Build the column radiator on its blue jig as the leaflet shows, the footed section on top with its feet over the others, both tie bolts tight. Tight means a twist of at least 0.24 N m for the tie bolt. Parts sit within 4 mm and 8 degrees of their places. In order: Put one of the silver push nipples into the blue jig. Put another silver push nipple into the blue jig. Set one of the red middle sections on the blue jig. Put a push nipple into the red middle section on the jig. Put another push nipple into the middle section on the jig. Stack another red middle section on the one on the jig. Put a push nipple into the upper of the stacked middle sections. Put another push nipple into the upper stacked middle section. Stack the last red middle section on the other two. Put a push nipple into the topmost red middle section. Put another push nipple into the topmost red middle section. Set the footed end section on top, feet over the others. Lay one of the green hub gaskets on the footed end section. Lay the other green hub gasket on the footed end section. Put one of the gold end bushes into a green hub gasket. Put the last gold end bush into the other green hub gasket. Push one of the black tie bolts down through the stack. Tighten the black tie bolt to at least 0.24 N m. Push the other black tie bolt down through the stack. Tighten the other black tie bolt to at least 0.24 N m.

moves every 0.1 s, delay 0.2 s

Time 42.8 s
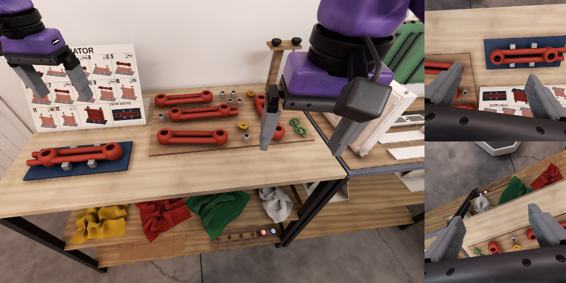C546 R531556298500600500401500511094e600521253 L417563342500600500401500511094e436505260 E506547

hold
R500498500 L500498500
R500493500e500493500 L500493500e500493500
R500486500e500486500 L500486500e500486500
R500479500e500478500 L500478500e500478500
R500473499e499474500 L500472499e500475500
R500468499e498472499 L500468500e500474500
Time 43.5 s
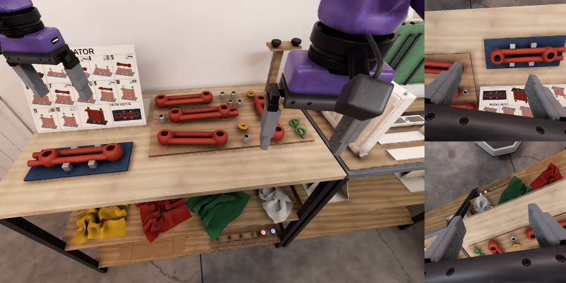C546 R531556298500600500401500511094e600519253 L417563342500600500401500511094e436504260 E506547

R500469500e499472499 L500469500e500474500
R500471500e499473500 L500472500e500474500
R500474500e500474500 L500474500e500474500
R500474500e500474500 L500475500e500474500
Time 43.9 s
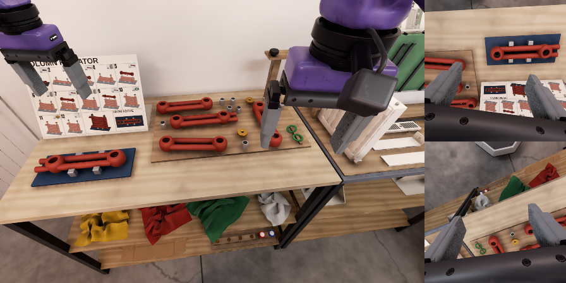C546 R531555298500600500401500511094e599519253 L417561342500600500401500511094e436504260 E506547

R500474500e500474500 L500474500e500474500
R500474500e500474500 L500474499e500474500
R500475500e500474500 L500475499e500474500
R500475500e500474500 L500475500e500474500
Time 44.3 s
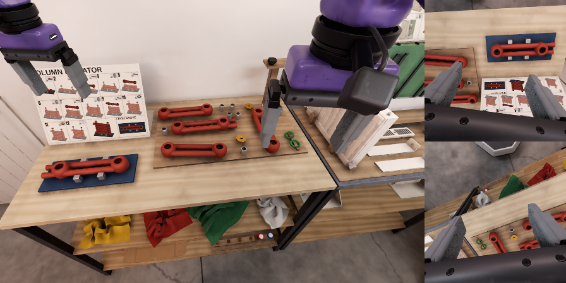C546 R531554298500600500401500511094e599519253 L417561342500600500401500511094e436504260 E506547

R500475500e501474500 L500475500e500474500
R500474500e500474500 L500474500e500474500
R500474500e501475500 L500474500e500474500
R500478500e502476501 L500478500e500474500
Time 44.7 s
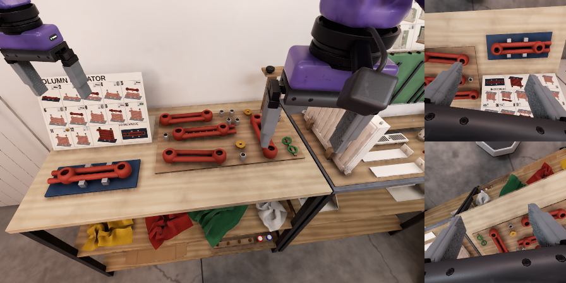C546 R531555298500600500401500511094e599519253 L417561342500600500401500511094e436504260 E506547

R500484500e502480501 L500484500e500478500
Re502488501 Le500486500
hold
hold
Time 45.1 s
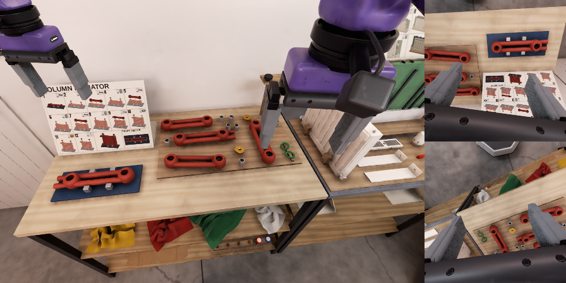C546 R531556298500600500401500511094e600520253 L417563342500600500401500511094e436505260 E506547

R500499500
hold
hold
B500500501
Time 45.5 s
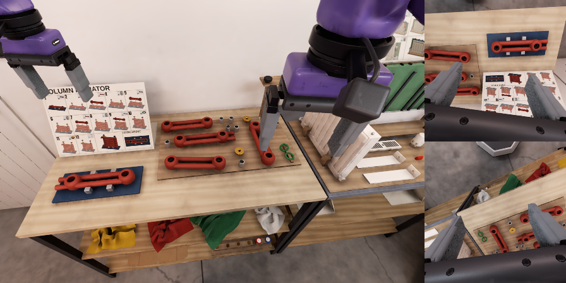C546 R531556298500600500401500511094e600521253 L417563342500600500401500511094e436505260 E506547

B500500506
B500500514
B500500525
B500500536
L498500499 B500500546
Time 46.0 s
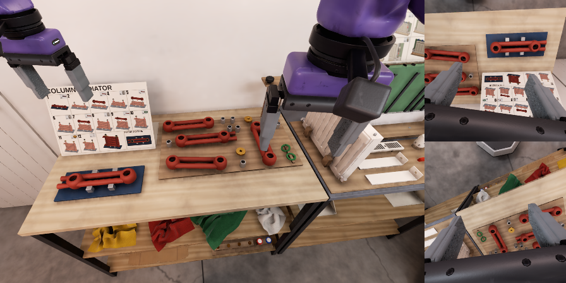C546 R531556298500600500401500511094e599521254 L417563342500600500401500511094e435505259 E506547

R498500500 B500500554
L498500499 B500500562
B500500569
B500500575
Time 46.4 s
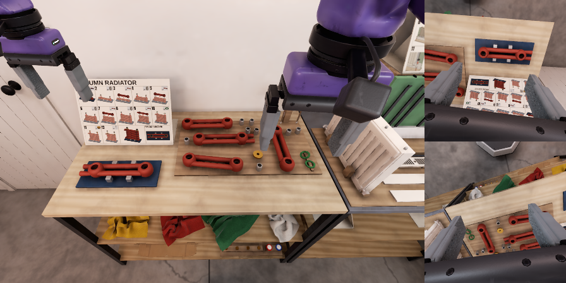C546 R531556298500600500401500511094e599521255 L417563342500600500401500511094e434505258 E506547

R499499500 L499500499 B500500580
B500500584
L499499499 B500500586
B500500587
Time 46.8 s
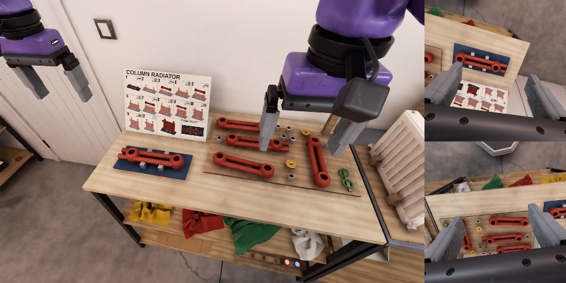C546 R531556298500600500401500511094e598520256 L417563341500600500401500511094e434505258 E506547

B500500587
B500500586
B500500583
B500500579
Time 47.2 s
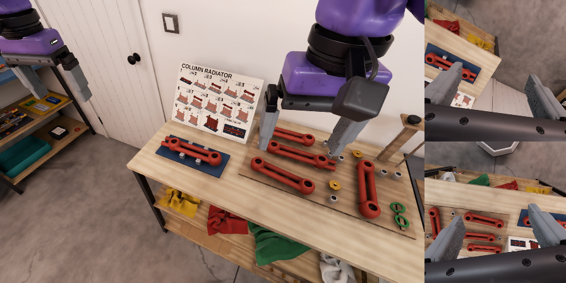C546 R531556298500600500401500511094e598520256 L417563341500600500401500511094e434505258 E506547

B500500573
B500500567
B500500560
B500500552
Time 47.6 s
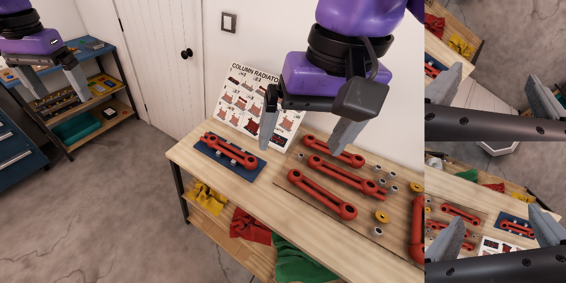C546 R531556298500600500401500511094e599520255 L417563341500600500401500511094e435505258 E506547

L501500500 B500500543
B500500533
R502500499 L502500500 B500500523
B500500512
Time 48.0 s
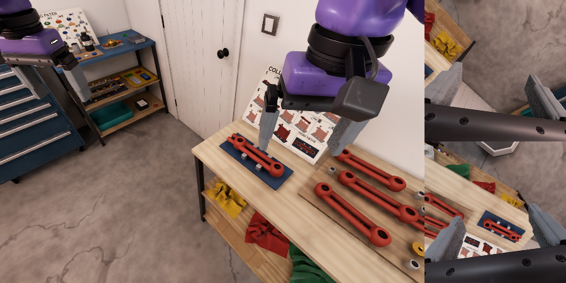C546 R531556298500600500401500511094e599520254 L417563341500600500401500511094e435505259 E506547

L503499501 B504500504
B517500500
B532500499
B543500500
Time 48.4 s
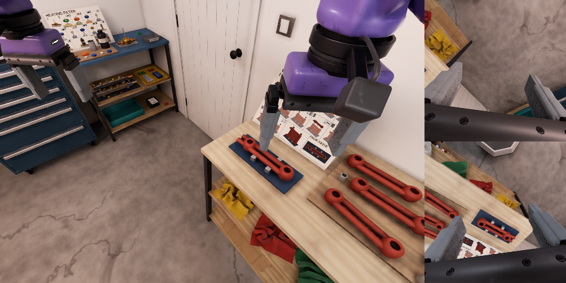C546 R532556298500600500401500511094e600521255 L417563342500600500401500511094e436505262 E506547

B543500500
B533500500
B517500499
B511500490
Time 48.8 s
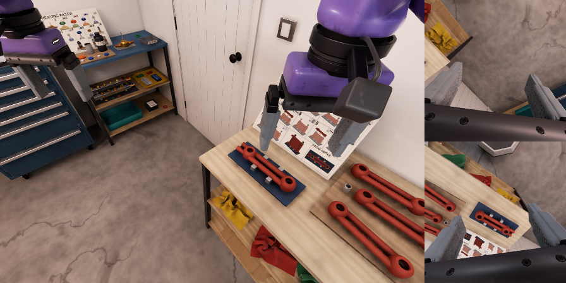C547 R531557298500600499401500511094e600520252 L417563341500600499401500511094e436505259 E506547

B518500474
L501496491 B531499454
R504503507 B541498440
R505506518 L505507518 B548497432
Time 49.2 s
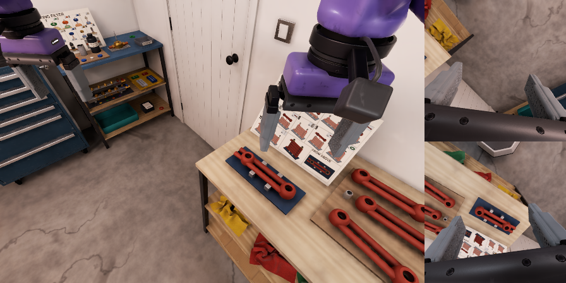C546 R532556298500600501401500511094e602521257 L417562342500600501401500511094e438506267 E506547

L504505514 B549497433
B545497439
B535498451
B522499469
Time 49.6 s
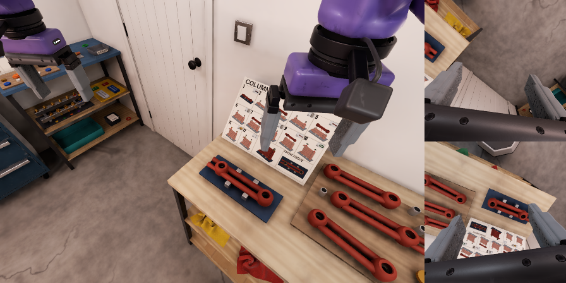C547 R532557297500600499401500511094e601520249 L418564341500600499401500511094e437505260 E506547

L497497492
R496499498
hold
hold
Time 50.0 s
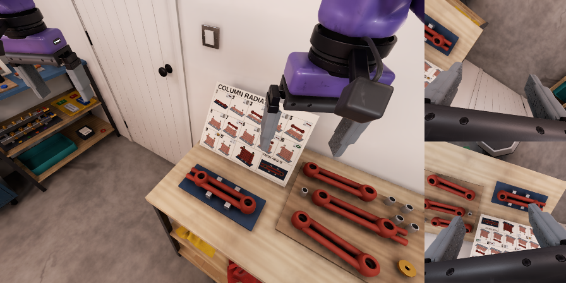C546 R532557298499600500401500511094e599521253 L417563342499600500401500511094e435505260 E506547

L501500500
hold
hold
hold
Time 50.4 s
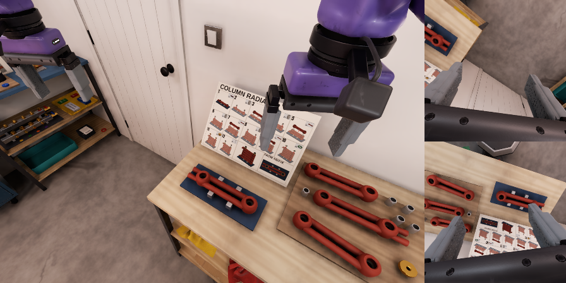C546 R532556298500600500401500511094e600521253 L417563342500600500401500511094e436505260 E506547

hold
E496501
E476503
E445507
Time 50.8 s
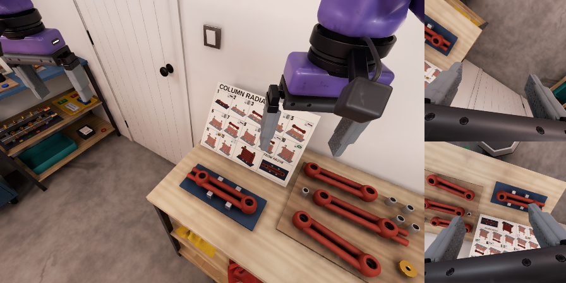C546 R532556298500600500401500511094e600521253 L417563342500600500401500511094e436505260 E506547

E410511
E386514
E379515
E394513
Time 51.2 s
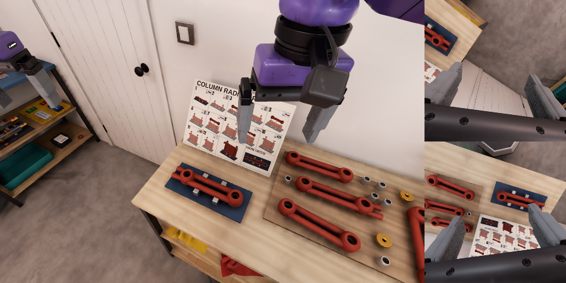C548 R515556304500600500401500488094e591520275 L394562321500600500401500488094e430505245 E493548

E426510
hold
hold
hold
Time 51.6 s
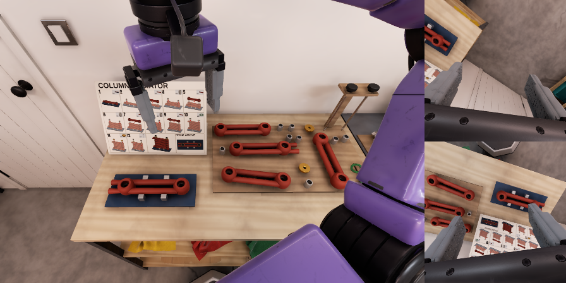C551 R483555305500600500414500449094e564519310 L365561271500600500414500449094e429503217 E469551

hold
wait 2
R500500501500502500500
R500502502500505500500
R501511509501510500500
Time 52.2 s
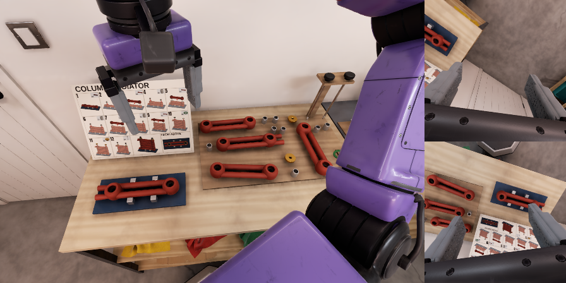C551 R480554304500600500416500446094e561519312 L363561267500600500416500446094e429503215 E467552

R502523517501514501500
R504537527501516501500
R505544533501516501500
R505542531502518501500
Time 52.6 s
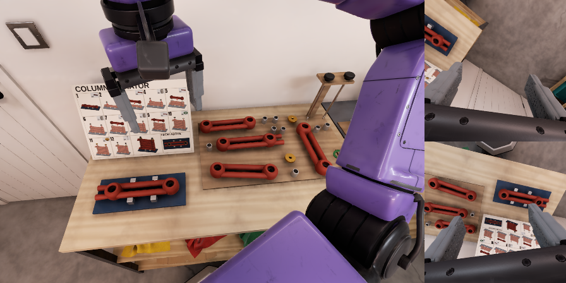C551 R480559308500600501410500457094e563522315 L364561267500600500416500446094e429503215 E467552

R503534525502520501460
R503529521503522501460
R503530520502522500463
R505534523503522500500
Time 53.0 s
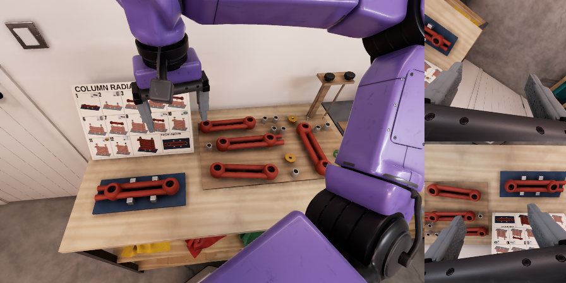C551 R482573318499600502403500478062e566527319 L363561267500600500416500446094e429503214 E467552

R506538526502522500500
R507541529502522500500
R507545531502522500500
R508549532502522500500
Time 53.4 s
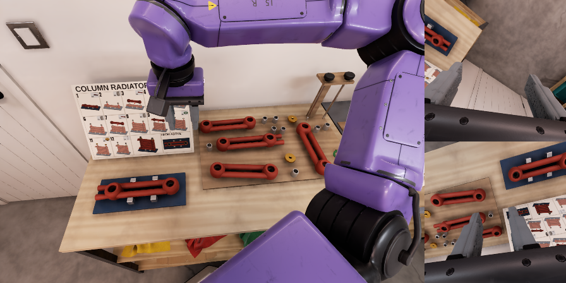C551 R484585326500600505400500504040e568532323 L363561267500600500416500446094e429503215 E467552

R509551533503522500500
R510553535503522499500
R510554536503521499500
R510555537502520499500
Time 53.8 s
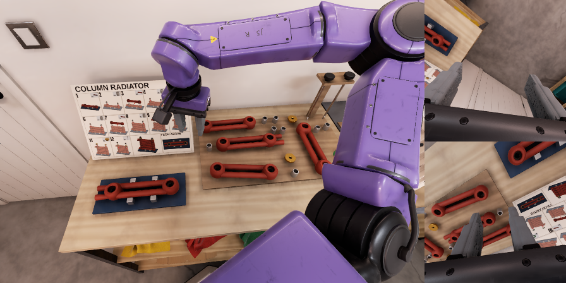C551 R486602337502600507405500531040e568538327 L363561267500600500416500446094e429503215 E467552

R510555536502518500500
R510555536502518500500
R510556536502517500500
R510556536502516499500
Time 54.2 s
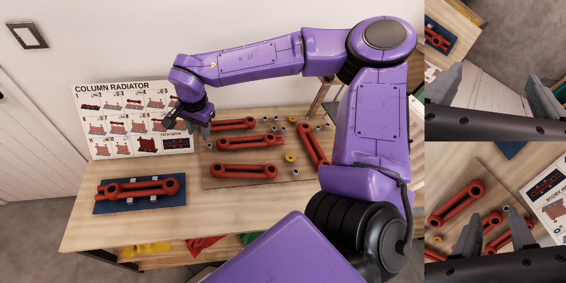C551 R490621350506599508415500552040e566546331 L363561267500600500416500446094e429503214 E467552

R510555536502516499500
R510554535502516499500
R510552534502517499500
R508545529502515500500
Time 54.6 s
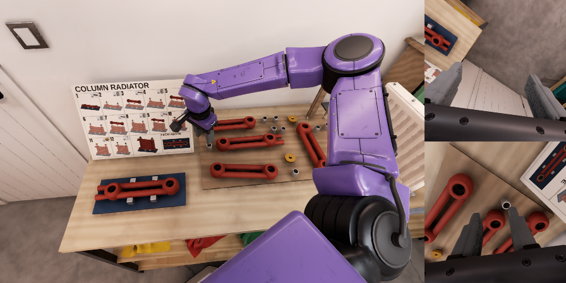C551 R493640362509599508427501568040e562554335 L363561267500600500416500446094e429503214 E467552

R506534522501513500500
R503520513501508500500
hold
hold
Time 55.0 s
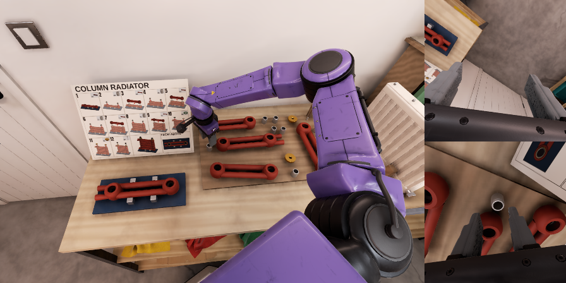C551 R496655371511599508440501580040e557561337 L363561267500600500416500446094e429503214 E467552

hold
hold
R500509500
R500519499
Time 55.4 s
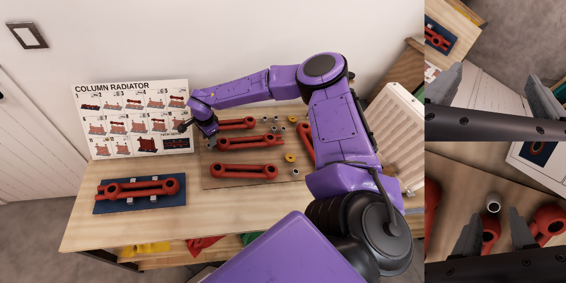C551 R497657372512599508442500581040e557562337 L363561267500600500416500446094e429503215 E467552

R499526499
R499525499
R499517499
hold
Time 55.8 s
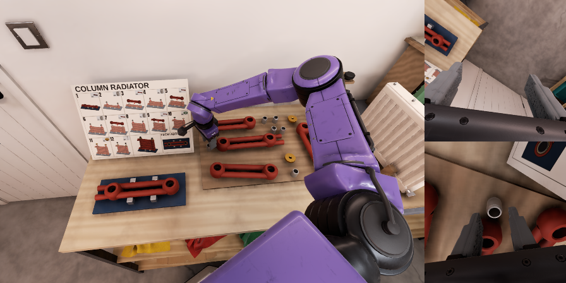C551 R496663372512599508442500581040e555565338 L363561267500600500416500446094e429503214 E467552

hold
R500500500500500501473
hold
hold
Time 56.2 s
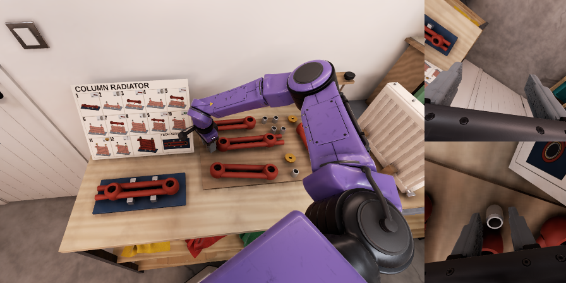C551 R496666372512599508442500581040e554566338 L363561267500600500416500446094e429503214 E467552

hold
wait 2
R500488500
R499477500500498500500
R494471497500494500500
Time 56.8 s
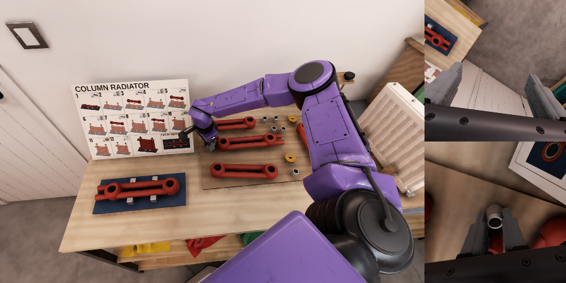C551 R496666372511599508442500581024e555566338 L363561267500600500416500446094e429503215 E467552

R487474492500489500500
R471480483500486500500
R458484476500483500500
R454489474500481499500
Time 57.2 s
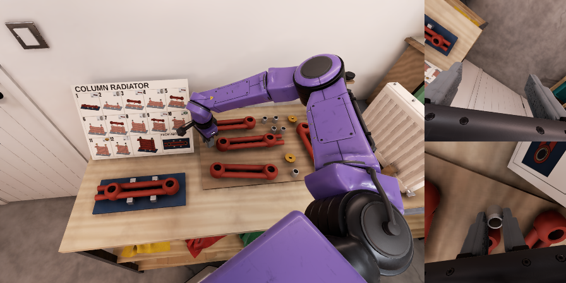C551 R493657371510599509435499576024e555561337 L363561267500600500416500446094e429503215 E467552

R457492476500478500500
R458494477500477500500
R456495475500477500500
R450494471500477500500
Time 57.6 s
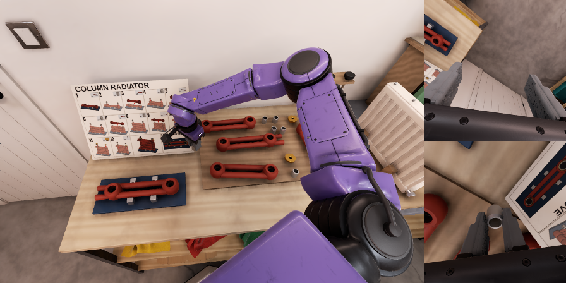C551 R479653362508599511419500559024e545559337 L364561267500600500416500446094e430503214 E467552

R445493468500478500500
R441493466500479501500
R439493465500480501500
R440493465500482501500
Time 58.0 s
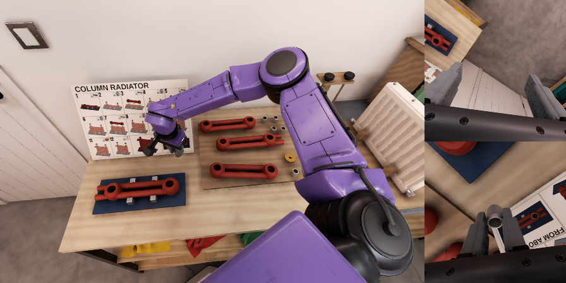C551 R461651352505599513406500535024e530559335 L363561267500600500416500446094e429503214 E467552

R440493465500483500500
R440493465500484500500
R440492465500485501500
R440492465500486501500
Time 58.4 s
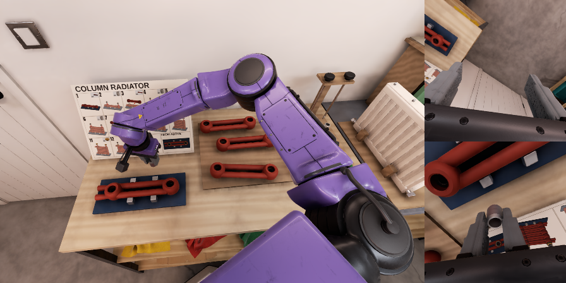C551 R440649341502599514401500514024e513561329 L363561267500600500416500446094e429503214 E467552

R442493466501487501500
R450494471500489501500
R461495477500491501500
R477496487
